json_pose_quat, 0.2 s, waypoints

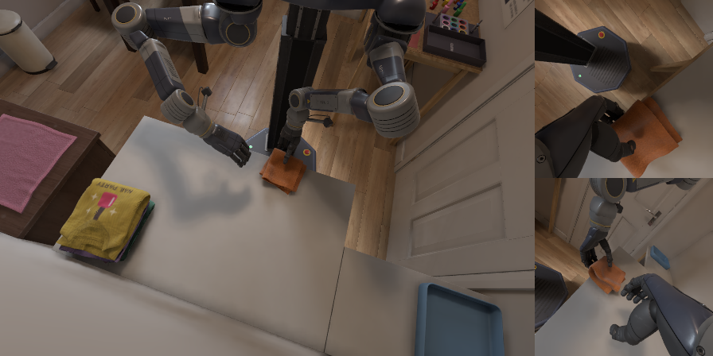R 352 -201 902, 2 11 -99, 20 97 11, 56, tips 15 12 124, 21 82 125, 4 82 125, -13 83 122, -28 85 109. L 306 -17 814, 78 -25 -57, 55 -18 82, 36, tips 15 -22 125, 21 -72 126, 4 -73 125, -12 -72 122, -27 -74 109. Base. Camera 753 -114 1615, -41 4 -91, -7 99 7
{"right": {"position": [0.352, -0.201, 0.902], "rotation": [0.006, 0.100, 0.993, 0.056], "gripper": 0.056, "thumb": [0.015, 0.012, 0.124], "index": [0.021, 0.082, 0.125], "middle": [0.004, 0.082, 0.125], "ring": [-0.013, 0.083, 0.122], "little": [-0.028, 0.085, 0.109]}, "left": {"position": [0.306, -0.017, 0.814], "rotation": [0.372, 0.718, 0.521, 0.273], "gripper": 0.036, "thumb": [0.015, -0.022, 0.125], "index": [0.021, -0.072, 0.126], "middle": [0.004, -0.073, 0.125], "ring": [-0.012, -0.072, 0.122], "little": [-0.027, -0.074, 0.109]}, "base": [0.000, 0.000, 0.000]}

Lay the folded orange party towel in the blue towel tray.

{"right": {"rotation": [0.005, 0.101, 0.993, 0.057]}, "left": {"position": [0.305, -0.016, 0.810], "gripper": 0.027, "thumb": [0.015, -0.027, 0.125], "index": [0.021, -0.067, 0.126], "middle": [0.004, -0.068, 0.125], "ring": [-0.012, -0.067, 0.122], "little": [-0.027, -0.070, 0.109]}}
